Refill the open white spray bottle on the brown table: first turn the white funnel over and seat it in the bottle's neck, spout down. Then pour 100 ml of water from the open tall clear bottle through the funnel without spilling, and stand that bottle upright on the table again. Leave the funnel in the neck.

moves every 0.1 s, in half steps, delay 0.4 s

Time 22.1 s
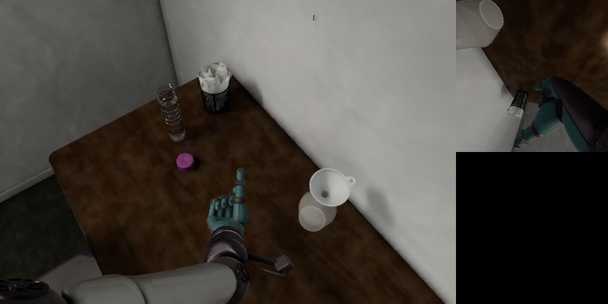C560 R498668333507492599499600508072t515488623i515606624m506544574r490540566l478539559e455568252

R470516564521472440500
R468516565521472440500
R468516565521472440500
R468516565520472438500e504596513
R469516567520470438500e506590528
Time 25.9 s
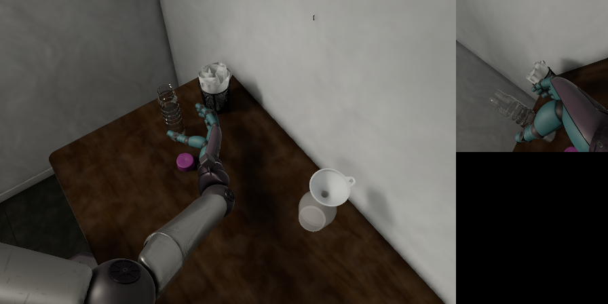C560 R467680383426506567567499574088t515496625i521598626m504600625r487599622l472600605e457622270

R465502532t500501500i500499500m500499500e500504521
R468500528t501512500i500491500m500496500e501502518
R475498522t500501500i501500500m500499500
R481498514t500509500i500497500m500497500
Rt500495500i500503500m500502500l500501500
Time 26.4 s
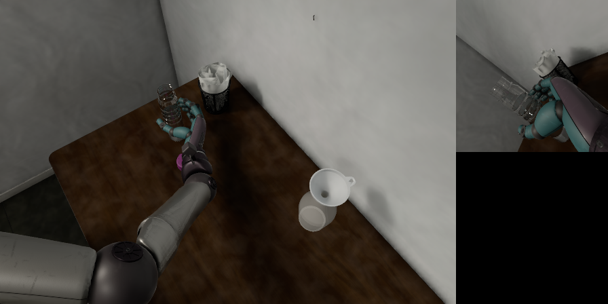C560 R457683392426506567567499574067t515506624i521588625m504587625r488588622l472589609e457624276

Rt500496500
hold
Rt500504500i500496500m500495500r500495500l500497500
Rt500504500m500495500l500497500
Rt500504500m500495500r500495500l500498499
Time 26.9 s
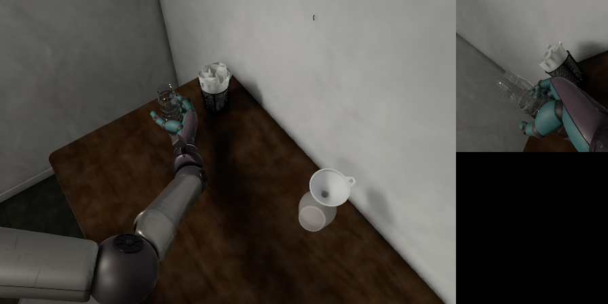C560 R452683396426506567567499574059t515511625i521585626m504585625r488587622l472589609e457624278

Rt500504500i500495500m500495500r500495500l500503499
R498500501i500495500m500495500r500495500l499508498
Rt500504500i500495500m500495500r500495500l499508498
Rt500504500i500495500m500495500r500495500
R499498498t500504500i500495500m500495500r500495500
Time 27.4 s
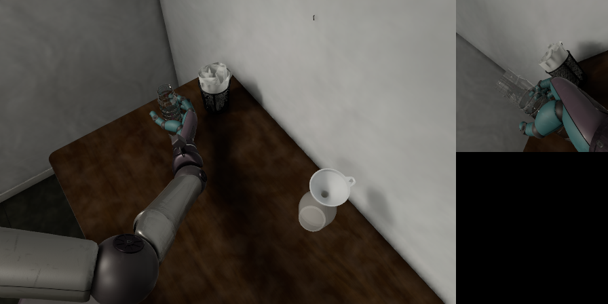C560 R453683396426506567567499574054t515512625i521581626m504581625r488581622l473583611e457624278

Rt500504500i500494500m500495500r500495500
Rt500504500i500494500m500495500r500494500
Rt499504500i500494500m500495500r500494500
Rt499504500i500494500m500495500r500494500
Rt500505500i500494500m500495500r500494500
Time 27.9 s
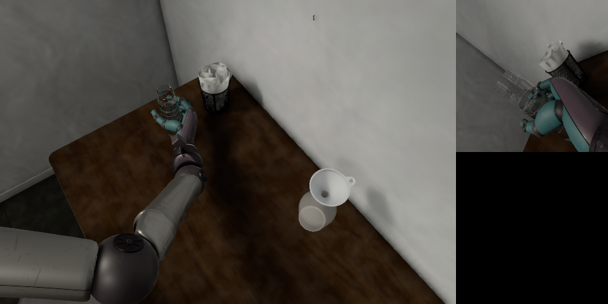C560 R452683396426506567567499574040t515518625i521573626m504573625r488574622l472590609e457624278

Rt500505500i500494500m500495500r500494500
Rt500505500i500494500m500495500r500494500
Rt500499500i500499500m500495500r500494500
Rm500495500r500494500
Rt500500499m500495500r500494500
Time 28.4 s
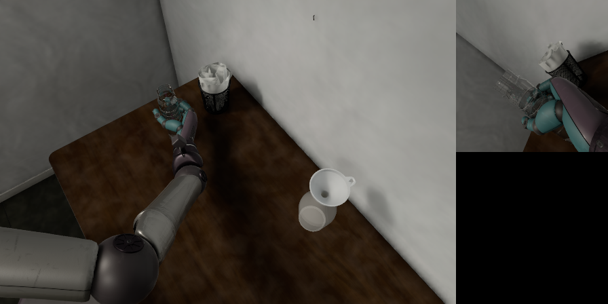C560 R453683396426506567567499574027t515523625i521564626m504565625r488565622l472590609e457624278

Rm500495500r500499499
Rm500495500
Rt500501500m500495500
Rt500501500i500497499m500499500
Rt501511498i500492498m500498499r500499500
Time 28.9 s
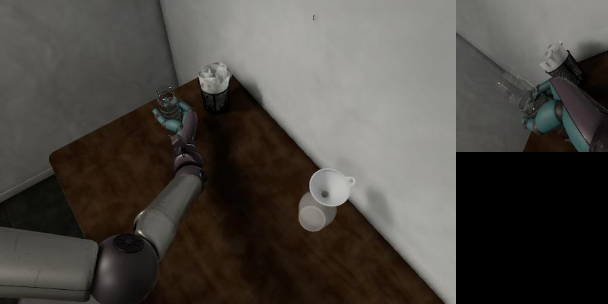C560 R453683396426506567567499574024t515522625i521563626m504558625r487558623l472590609e457624278

Rt502522494i499487496m500496497r500498499l501499500
Rt503529491i499485495m500494496r500497499
Rt502525492i499486495r500496499l500499500
Rt501521494i500485495m501495498r500496499l500498501
Rr501496498
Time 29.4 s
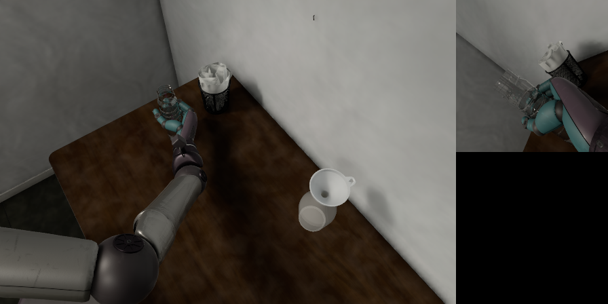C560 R452683396426506567567499574017t515525624i521561625m504553625r488558622l472590609e457624278

Rm501496499r501495498
Rr501496499l501500500
hold
hold
hold
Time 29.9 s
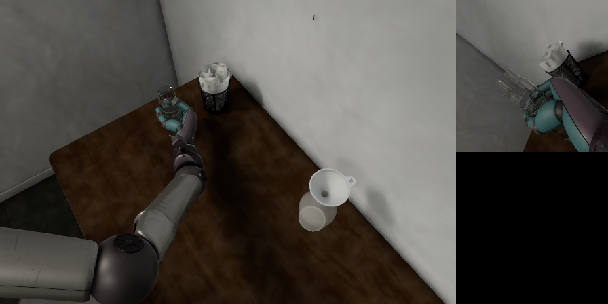C560 R453683396426506567567499574010t515530622i522559624m505551623r488556621l472588610e457624278

hold
hold
hold
Rr500495498l500501500
R499498498
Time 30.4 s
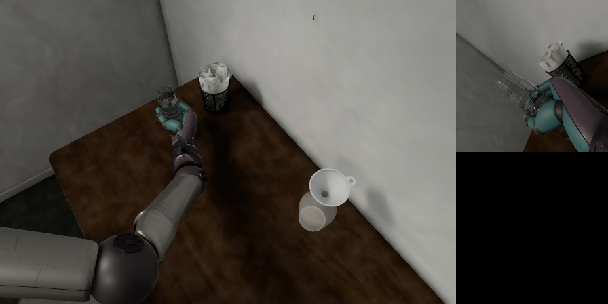C560 R453683396426506567567499574010t515530622i522559624m505551624r488557621l473588610e457624278

hold
hold
R499492498
R499484498
R501472496
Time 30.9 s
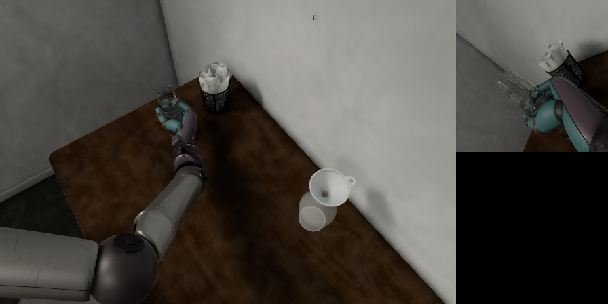C560 R453683396426506567567499574010t515530622i522559624m505551624r488556621l472588610e457624278

R504462491500502500500
R511454478499504502500
R521450463497508503500
R534456443495512505500
R546464425494516508500
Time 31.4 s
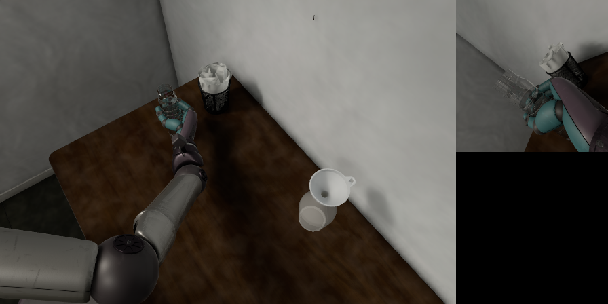C560 R453681396426506567567499574010t515530622i522559624m505551624r488556621l472588610e458622276

R555474412495520512500
R559480405493522512500
R561482400493522512500t503520494r501494498
R563484397493522512500
R563482397493522512500
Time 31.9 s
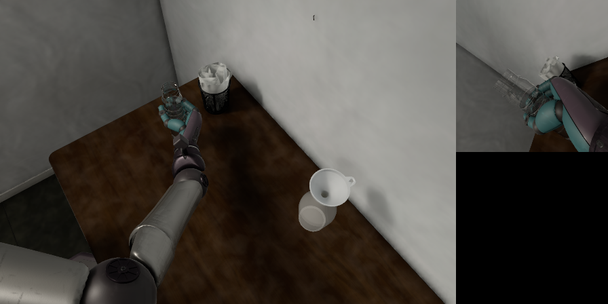C560 R460672386431505573573504569010t515530622i522559624m505551624r488556621l472588610e459614262

R561484400493522512500e480454437
R561482400493522512500
R561484400493522512500
R561482400493522512500
R561482400493522512500
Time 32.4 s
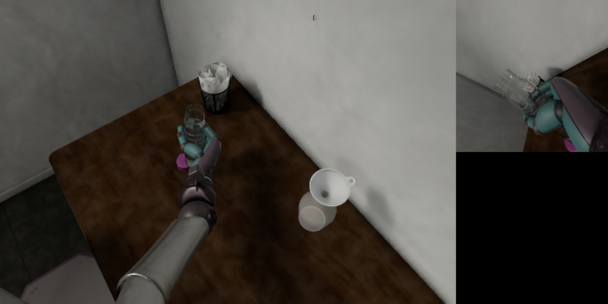C560 R474668365444503583582514555010t516530622i522558624m505551624r488556621l472588610e455606244

R562482402493522512500
R562484402492522515500
R561484406492522515500
R559482413490520517500
R553484429491516521500
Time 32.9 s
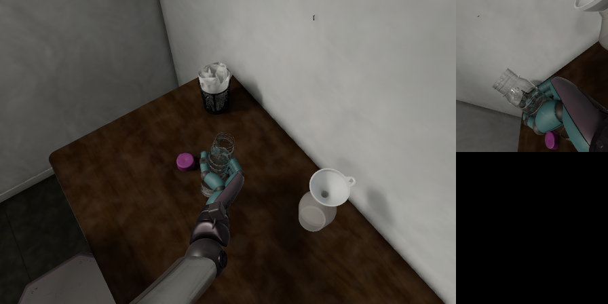C560 R489665344459503591588525539010t516530622i522558624m505551624r488556621l472588610e450596233

R549486445491514527500
R543490467491508534500
R541490484488506541500
R537490498488502545500
R535490505488502547500t501519494m500497498r500494497
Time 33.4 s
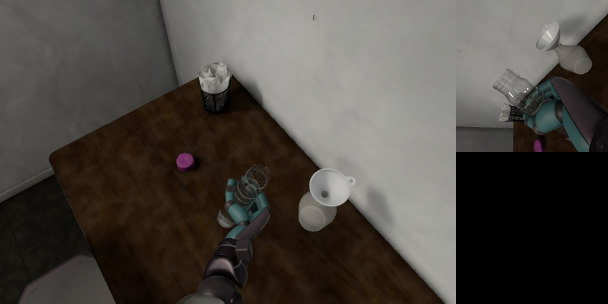C560 R503662326472505596589539524010t516530622i522558624m505551624r488556621l472588610e448585230

R529492507489500544500
R525492508491500542500
R521492507490500540500
R518492505490500538500
R514492505491500536500
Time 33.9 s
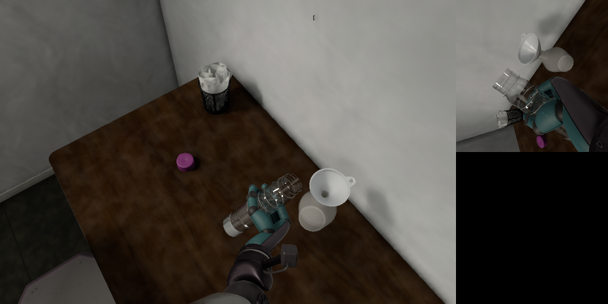C560 R513660323474504596571568516010t515530622i522558624m505550623r488555620l472588610e453573244

R511492503493500533500
R507494504493500529500m500498500r501495498
R507494502494500524500
R504496501497500518500
R502496501497500511500
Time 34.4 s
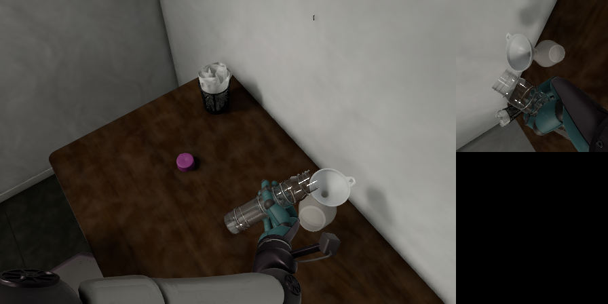C560 R517659324472503596551585512009t515530622i522558624m505550623r488555620l472588610e457569257

hold
R498498501499500502500
hold
hold
hold
